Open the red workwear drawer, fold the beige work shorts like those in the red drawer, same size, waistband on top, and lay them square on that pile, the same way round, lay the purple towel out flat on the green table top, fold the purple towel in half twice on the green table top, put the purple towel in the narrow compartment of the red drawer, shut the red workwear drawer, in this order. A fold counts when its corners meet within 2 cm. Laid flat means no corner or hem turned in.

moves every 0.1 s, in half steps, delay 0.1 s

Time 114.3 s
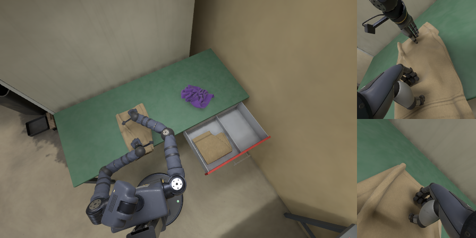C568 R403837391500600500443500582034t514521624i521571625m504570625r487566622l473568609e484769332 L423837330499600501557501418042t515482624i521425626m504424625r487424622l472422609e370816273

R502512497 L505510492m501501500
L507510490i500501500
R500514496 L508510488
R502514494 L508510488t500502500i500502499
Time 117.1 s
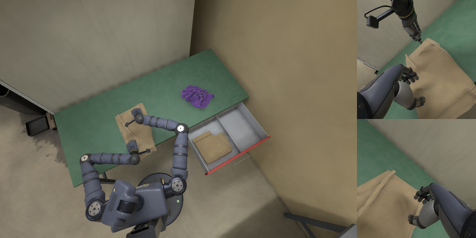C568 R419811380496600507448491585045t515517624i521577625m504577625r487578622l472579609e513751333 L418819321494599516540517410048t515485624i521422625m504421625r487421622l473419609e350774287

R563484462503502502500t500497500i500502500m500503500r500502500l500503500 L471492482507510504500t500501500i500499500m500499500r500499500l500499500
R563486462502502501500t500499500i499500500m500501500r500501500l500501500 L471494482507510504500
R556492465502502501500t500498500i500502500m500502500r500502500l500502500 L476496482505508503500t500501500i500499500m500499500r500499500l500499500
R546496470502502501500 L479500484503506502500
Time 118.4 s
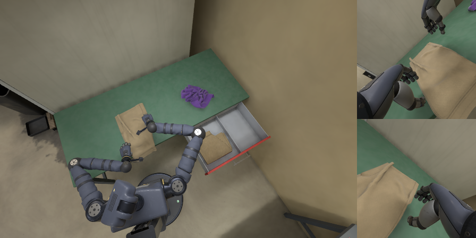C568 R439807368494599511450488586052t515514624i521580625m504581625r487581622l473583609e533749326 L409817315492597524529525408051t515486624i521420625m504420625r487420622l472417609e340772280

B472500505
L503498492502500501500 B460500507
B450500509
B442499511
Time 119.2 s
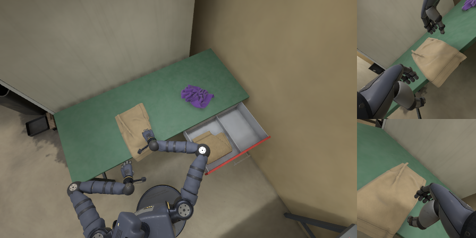C568 R444807329493599511446487583052t515514624i521580625m504581625r487581622l473583609e541749291 L417817275491597523534525409051t515486624i521420625m504420625r487420622l472417609e350772234

R499502502 B458500507
B470500504
B483500503
hold
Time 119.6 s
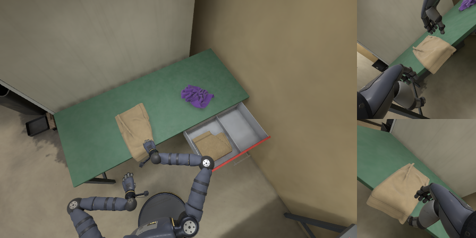C568 R447806313493599511445487582052t515514624i521580625m504581625r487581622l473583609e544749279 L421817259490597524535526410051t515486624i521420625m504420625r487420622l472417609e354772220

hold
hold
hold
hold
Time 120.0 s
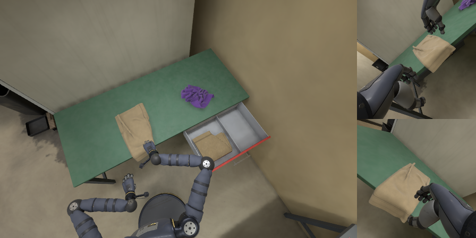C568 R447807313493599510444488582052t515514624i521580625m504581625r487581622l473583609e544749279 L421817259490597523536525410051t515486624i521420625m504420625r487420622l472417609e354772220

hold
hold
hold
L500502500502500501500t500501500i500499500m500499500r500499500
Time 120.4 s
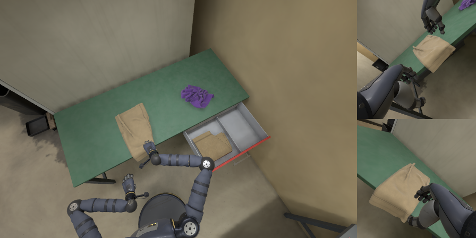C568 R447807313493599510444488582052t515514624i521580625m504581625r487581622l473583609e544749279 L421817259490597523536525410051t515486624i521420625m504420625r487420622l472417609e354772220

L500506500506500502500t500502500i500498500m500498500r500498500l500498500
L498512503512500503500
L495518504517500504500t500503500i500496500m500497500r500497500l500497500
L493524507524498504500t500503500
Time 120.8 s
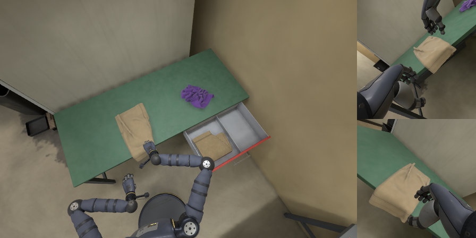C568 R447807313493599510444487582052t515514624i521580625m504581625r487581622l473583609e544749279 L421819260489595529535531412055t515488624i521419625m504418625r487418622l472415609e354774219

L492530509530498505500t500504500i500497500m500497500r500497500l500497500
L492532509533498507500i500497500m500497500r500497500l501499500e514526504
L493532510532498509500t500504500i500497500m500496500r500496500l500497500e516528505
L493534510531498508500i500497500l501499500e512542496
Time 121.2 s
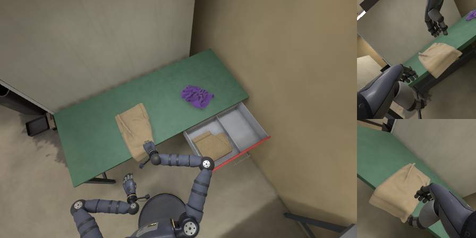C568 R447807313493599510444488582052t515514624i521580625m504581625r487581622l473583609e544749279 L419825262484586549534551421063t515492624i521414625m504414625r487414622l473412609e357780220

L493536510532498506500t500504500i500497500m500497500r500497500l500497499e510554485
L493534510532498506500i500497500m500497500r500497500l500497499e509558479
L492534512533500507500t500504500i500496500m500496500r500496500l500496499e509558475
L494536513532502509500m500496500r500496500l500497499e507554474
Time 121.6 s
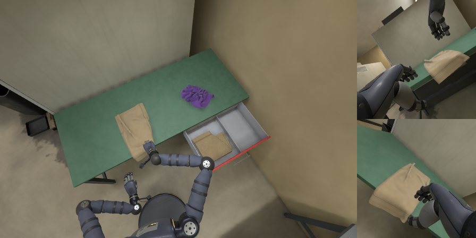C568 R447807313493599510444487582052t515514624i521580625m504581625r487581622l473583609e544749279 L417832265479571567532570436071t515496624i521410625m504410625r487410622l472408608e359792216

L493536515531504511500t500504500i500497500m500496500r500496500l500497499e507548474
L495536516528506511500t500504500i500497500m500497500r500497500l500497499e509544475
L496536517528508511500t500504500i500496500m500497500r500497500l500497499e512544474
L500534519530508512500t500503500i500496500m500497500r500497500l500497499e516544475
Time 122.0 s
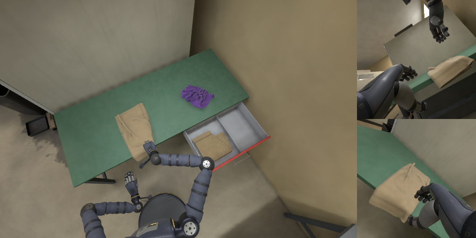C568 R447807313493599510444488582052t515514624i521580625m504581625r487581622l473583609e544749279 L416839269477553582524585452080t515501624i521406625m504406625r487405622l472404607e361802210

L501536520530506512500t500504500i500496500m500496500r500496500l500496498e521546478
L501536520530506512500i500497500m500496500e527546480
L501536520528506511500t501503500i500497500m500496500r500496500l500497499e529544481
L502530518525506509500e529538481
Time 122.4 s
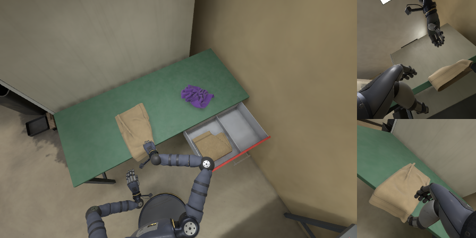C568 R447807313493599510444488582052t515514624i521580625m504581625r487581622l473583609e544749279 L416846274477531592514595472090t514506624i521401625m504401625r487401622l472401605e367811206

L503524514519506508500e524532482
L501516510511504505500t500501500e517524485
L501510506508502503500e512516489
L501504503
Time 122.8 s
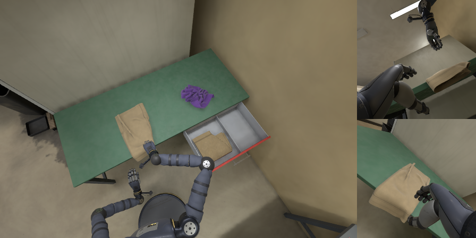C568 R447807313493599510444487582052t515514624i521580625m504581625r487581622l473583609e544749279 L416850277479518596508598484093t515508624i521399625m504399625r487399622l473401605e371817203

hold
hold
hold
R498502496498502503500
R495504490493504507500
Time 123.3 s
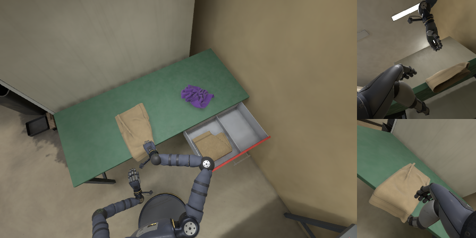C568 R447807313493599510445488582052t515514624i521580625m504581625r487581622l473583609e544750279 L416850277479517596508599485093t515508624i521399625m504399625r487399622l473401605e371817202

R489508483485506512500
R486512477479508517500
R482514472474512521500
R478514464469514525500e506518499
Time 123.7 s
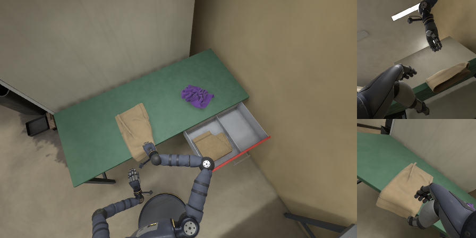C568 R444809309483599499450492586052t515514624i521580625m504581625r487581622l473583609e545753279 L416850277479517596508598485093t515508624i521399625m504399625r487399622l473401605e371817202

R475514458463518531500e508518498
R473512454457522534500e508522495
R471508450450526537500e508526495
R472506448443528537500e513534494
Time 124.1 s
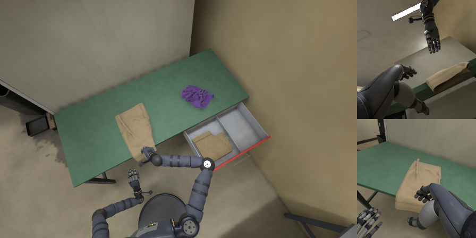C568 R437811298459588476463508593052t515514624i521580625m504581625r487581622l473583609e546758279 L417850277479517596508598485093t515508624i521399625m504399625r487399622l473401605e371817202

R472496448436532540500e514536493
R473492449431536541500e515536491
R476486453423538541500e517538489
R478480460417540539500e518538488
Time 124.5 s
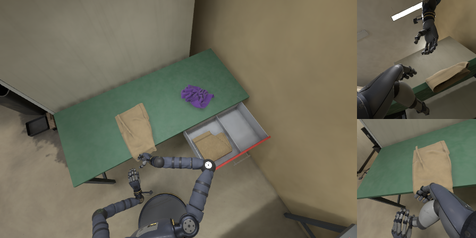C568 R430809287428553455479545587052t515514624i521580625m504581625r487581622l473583609e550765277 L417850277479517596508598485093t515508624i521399625m504399625r487399622l473401605e371817202

R483478467411542538500e519540486
R487474475407544537500e520538484
R494472484402546537500e521536483
R500474493398546536500e522534481
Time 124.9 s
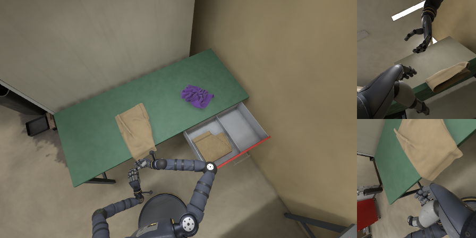C568 R425802281407500464482586547052t515514624i521580625m504581625r487581622l473583609e554773274 L416850277479517596508598485093t515508624i521399625m504399625r487399622l473401605e371817202

R507476504393544536500
R514480511390542534500
R520488517388540533500
R525494521387538534500e526534471
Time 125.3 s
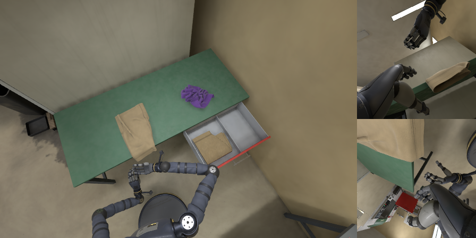C568 R427796284407465513463591481052t515514624i521580625m504581625r487581622l473583609e559780269 L416850277479517596508598485093t515508624i521399625m504399625r487399622l473401605e371817202

R530500524387538534500e527536470
R535508527389536535500
R536512526391534536500
R539518525395532537500e523518472
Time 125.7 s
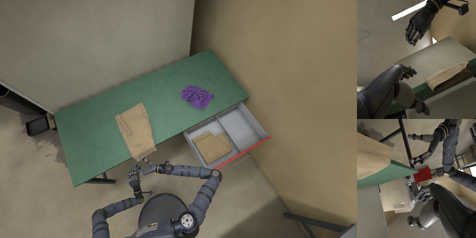C568 R435797292427476564433540437052t515514624i521580625m504581625r487581622l473583609e565786262 L416850277479517596508598485093t515508624i521399625m504399625r487399622l473401605e371817202

R541522524398532539500e523516472
R544526521403532540500e523516472
R543530518407530540500e523514472
R544530517412530541500e520512473
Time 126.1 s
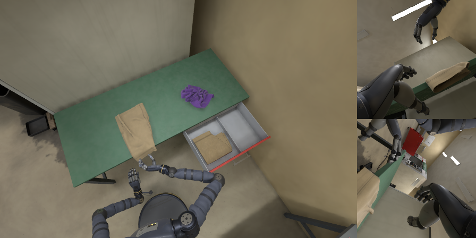C568 R445803298446515583417472451052t515514624i521580625m504581625r487581622l473583609e569789256 L417850277479517596508598485093t515508624i521399625m504399625r487399622l473401605e371817202

R543530514417530539500e522508474
R543528511426528538500e518506476
R541528510433528537500e517506478
R540528509438528536500e515504481
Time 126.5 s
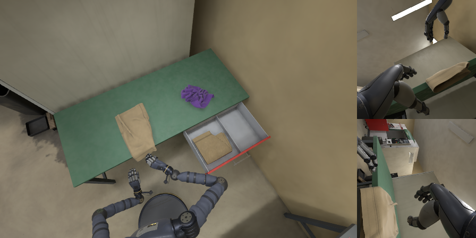C568 R455811300454549574426433498052t515514624i521580625m504581625r487581622l473583609e574791251 L416850277479517596508598485093t515508624i521399625m504399625r487399622l473401605e371817202

R536526507445526533500e514502483
R533522505453524529500e511502483
R530520505459522526500e510502485
R527518503466520523500e508500488
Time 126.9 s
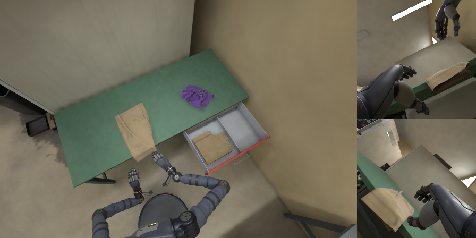C568 R462817301453564560448424539052t515514624i521580625m504581625r487581622l473583609e577791247 L416850277479517596508599485093t515508624i521399625m504399625r487399622l473401605e371817202

R522516502473518520500
R518512502479514515500
R513510501483510511500
R510506499488508507500
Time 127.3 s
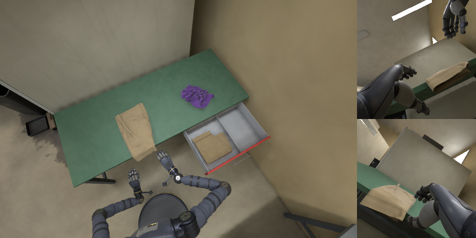C568 R467820301450568553464428559052t515514624i521580625m504581625r487581622l473583609e578791245 L416850277479517596508598485093t515508624i521399625m504399625r487399622l473401605e371817202

hold
hold
R500500500500500500500
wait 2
R499504502502500501500t500499500i500501500r500501500l500501500 L499500502
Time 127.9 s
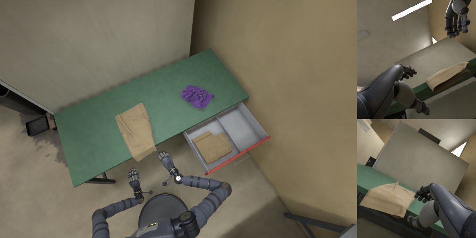C568 R467821301450569552467429563052t515514624i521580625m504581625r487581622l473583609e578791245 L416850277479517596508598485093t515508624i521399625m504399625r487399622l473401605e371817202

R498508503505500503500t500497500i500503500m500503500r500503500l500503500 L501500503e501508491
R497516505510500507500 L503500507e503510488
R494526506513498509500t500496500i500503500m500503500r500503500l500503500 L505500510e505508492
R492536509520498510500t500495500i500504500m500504500r500504500 L506498516
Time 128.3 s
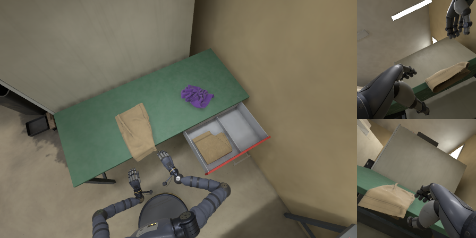C568 R467824302447564556470424558058t515510624i521583625m504583625r487584622l473586609e577796243 L417850279479517596508599485093t515508624i521399625m504399625r487399622l473401605e372818201

R490544512525498514500l500503500 L507498519
R489548514526498515500t500494500i500506500m500506500r500506500l500505499 L507498522
R488550511525498514500t500497500i500504500m500504500r500504500l500503499e466550490 L507498522
R488548511525498514500t500493500i500507500m500507500r500507500l500506498 L509496520
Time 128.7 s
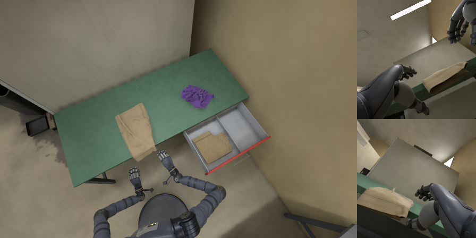C568 R464834305440547565477412543070t515504624i521590625m504589625r487590622l473591608e570807239 L419850283479517596508599485093t515508624i521399625m504399625r487399622l473401605e374819203

R487546513525498516500t500496500i500503500m500504500r500504500l500503499 L509496520
R487548513525498516500t500492500i500507500m500507500r500507500l500506497 L509498520
R488546511525498514500t500496500i500504500m500504500r500504500l500503499 L507498519
R489538510521498511500t500494500i500506500m500506500r500506500l499505498 L506498516
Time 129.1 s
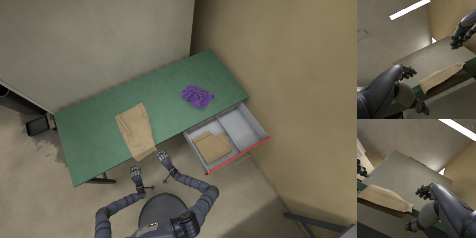C568 R462843309435527571487404525085t515497624i521597625m504597625r487597622l473596607e560816240 L420849287479517596508599485093t515508624i521399625m504399625r487399622l473401605e376819205

R490530508518498509500i500504500m500505500l499505498 L504498512
R494520506513498506500 L503498509
R496512502505498503500r501501500
R499504502502500501500 L501500503
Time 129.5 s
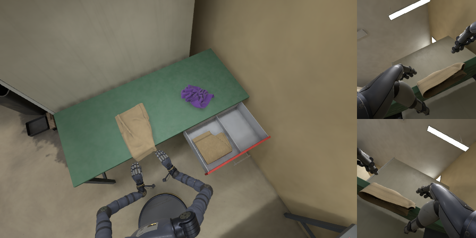C568 R460847310433517572492402516093t515493624i521601625m504601626r487601622l472601604e553820242 L421849290479517596508598485093t515508624i521399625m504399625r487399622l473401605e377819206

hold
R500500500
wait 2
L501498498
Re504506500 Le493504503
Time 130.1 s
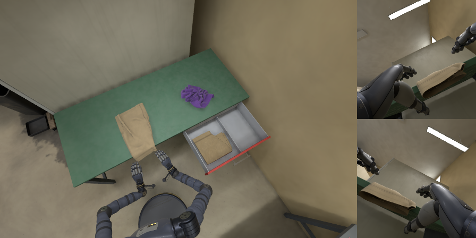C568 R460847310433517572492402515093t515493624i521601625m504601626r488601622l472601604e552820242 L421849290479517596508598485093t515508624i521399625m504399625r487399622l473401605e377819206

Re510512499 L500498500e488510504
R500498500e514516500 Le485514505
Re516518501 Le483516504
Re518522502 Le482520502
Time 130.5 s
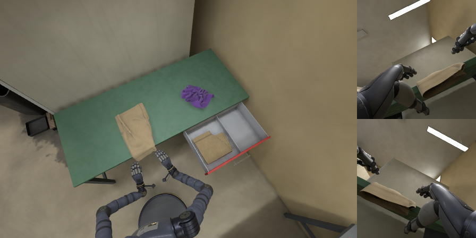C568 R460847310433517572492402515093t515493624i521601625m504601626r488601622l472601604e555823242 L421849290479517596508598485093t515508624i521399625m504399625r487399622l473401605e375821207

Re518526502 Le479524503
Re518528502 Le481524504
Re518526502 Le481524504
Re517526504 Le482524505
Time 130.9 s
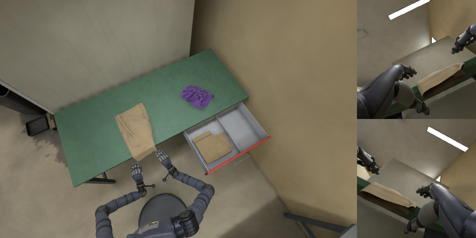C568 R460847310433517572492402516093t515493624i521601625m504601626r488601622l472601604e559829242 L421849290479517596508598484093t515508624i521399625m504399625r487399622l473401605e370826207

Re515528503 Le483526504
R500500500e513526501 Le486524503
Re511522502 Le488520504
Re508520503 L500500500e491516503
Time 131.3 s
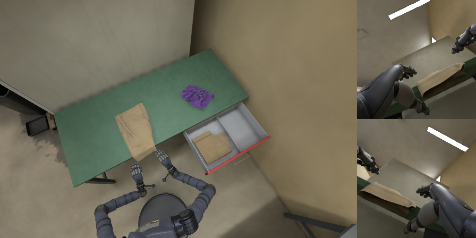C568 R460847310433517572492402515093t515493624i521601625m504601626r488601622l472601604e562834243 L421849290479517596508598485093t515508624i521399625m504399625r487399622l473401605e367831208

Re506516502 L500502500e493514503
Le496510502
R500500500
hold
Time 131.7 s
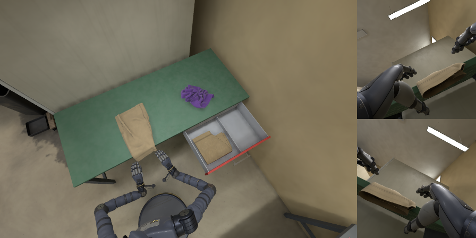C568 R460847310433517572492402515093t515493624i521601625m504601626r488601622l472601604e563837243 L421849290479517596508598485093t515508624i521399625m504399625r487399622l473401605e366833209

hold
hold
R498502499503500502500 L502502501502500501500
R494500498507500504500 L502500504507500504500
R488500500512500508500 L506500509513500506500
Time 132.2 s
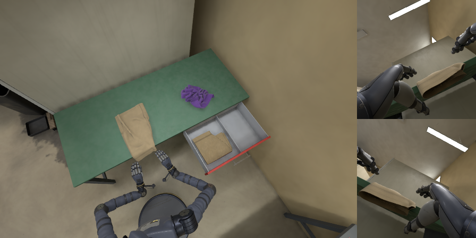C568 R460848310433515573493401514093t515493624i521601625m504601626r488601622l472601604e562838243 L421849290479515597507599486093t515508624i521399625m504399625r487399622l473401605e367834209

R484500502518500509500 L508502513518500509500
R481500504523500512500 L508502517521500511500
R478500507525500514500 L504502519525500514500
R478500512521500511500 L500502522521500511500
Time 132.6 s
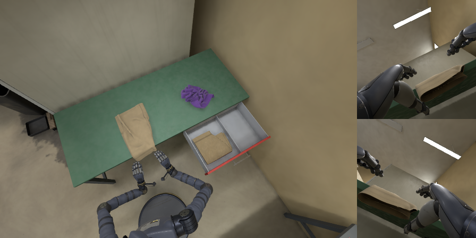C568 R456847310432499574501400500093t515493624i521601625m504601626r488601622l472601604e553842245 L423848293478500598500600500093t515508624i521399625m504399625r487399622l473401605e372835212

R479500515516500508500 L497502527516500508500
R480498520510500507500 L493498529511500505500
R479500525505500503500 L490498530507500504500
R481500526503500502500 L489498528503500502500e512508500
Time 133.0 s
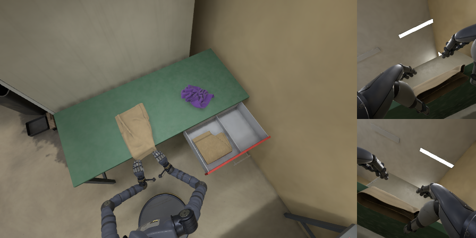C568 R452846314433487573507401489093t515493624i521601625m504601626r488601622l472601604e545844249 L422848299479488597494599511093t515508624i521399625m504399625r487399622l473401605e377836215

R483498527504500500500 L488500530503500502500
R483498527504500500500 L486502529
R484500528 L487500527503500502500
R485502523502500501500 L488500526
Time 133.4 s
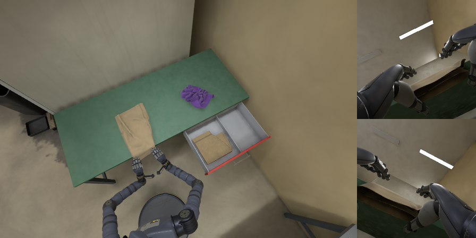C568 R448846320433484572507401486093t515493624i521601625m504601626r488601622l472601604e538844252 L419848305479485597493599514093t515508624i521399625m504399625r487399622l473401605e379836216

R487500520 L489498521
R491500513 L490498515502498501500
R496500509 L495500508
R498500503502500501500 L500500504500500500500
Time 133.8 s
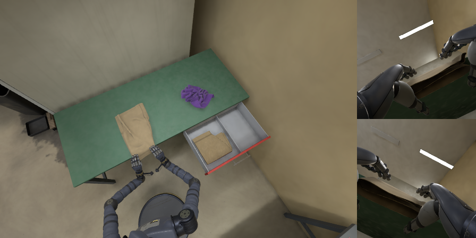C568 R445846324433484572508401485093t515493624i521601625m504601626r488601622l472601604e534844254 L417848309478483596492598515093t515508624i521399625m504399625r487399622l473401605e381836217

hold
R500500500
hold
hold
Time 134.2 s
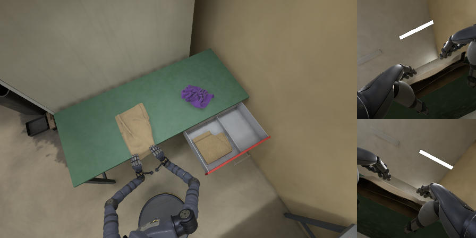C568 R445846324433483572508402484093t515493624i521601625m504601626r488601622l472601604e533844254 L417848310479484596492599515093t515508624i521399625m504399625r487399622l473401605e381836217

hold
R500498500m500499500 L500498500
R500496500i500499500m501500500r500499500l500499500 L500496500i500501500r500501500
R500492500t500506501i500497501m500499500 L500490500t500499500
R500488500t500503500i500497500m500497500r500498500 L501486498t500497500i500502500m500503500r500503500l500501500
R501486498t500508502i500496501r500497500l500499501 L499484497t500492502i500505501
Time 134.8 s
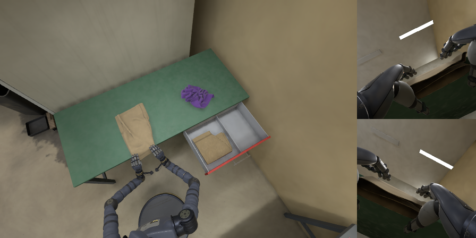C568 R445845324433483572508402484089t515496625i521599626m504601625r488600622l472599604e534844254 L417846310479484596492599515092t515507625i521400625m504399625r487399622l473401605e380835217

R503488495t501520502i499489501m500494500r500496500l500497502 L500486496t500498500i500504500m500503500l499502501
R504492491t501500500i500501500m501500500r500495500l500496502 L503490492t500493501i500504501r500506500l499502501
R506494487t500507500i500497500m500497500 L508492488t500481501i500509501m500505500
R506494487498500499500t500489498i500504499m500497500 L509492487t500499499i500502500m500505500
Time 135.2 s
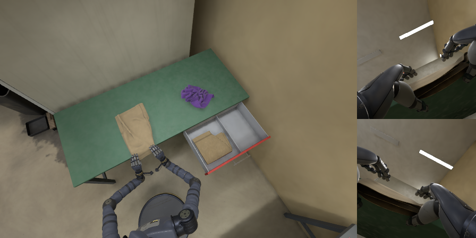C568 R446843323433483572508402484075t516505627i521594627m504597626r488595622l472596606e537843254 L417844308479484596492599515080t515499626i521406626m504403625r487405622l472406608e378834217

R506494487t500495498i500496499m500495500r499496500l500497501 L507492485498500499500i500500499m500505500r500504500l500502501
R508492488498500499500i500500499m500495500l500496502 L506492487t500507498i500499499m500504500
R509492487497500498500t500503499i500496499m500495500r500496500l500494502 L505492489497500498500t500499499i500502499m500505500r500505500l500504501
R506492487496500500500t500503500m500495500r500496500 L505490489497500498500t500496500i500504500m500505500r500504500
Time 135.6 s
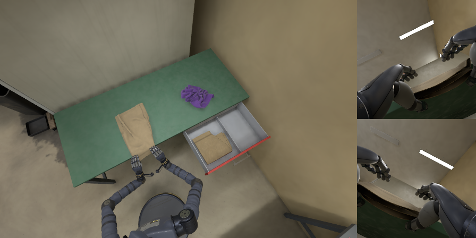C568 R447841320433485572507401486076t515500625i521592626m504591625r487591622l472593608e541843252 L419842305478485596493599514074t515499624i521409626m504409625r487410622l472409608e376834215

R505490489496500500500t500507500i500493500m500495500r500496500l500493501 L506488487497500498500t500495500i500505500m500505500r500505500l500505500
R505488492495500497500t500504500m500495500r500495500 L507488490495500497500t500495500i500506500m500505500r500505500l500504500
R504488493495500497500t500507500i500495500m500495500r500495500l500495500 L504486493495500497500t499492500i500505500m500505500r500505500l500505500
R503488495495500497500t500509500i500495500m500495500r500495500l500496500 L504484493495500497500t499495500i500505500m500505500r500505500l500504500
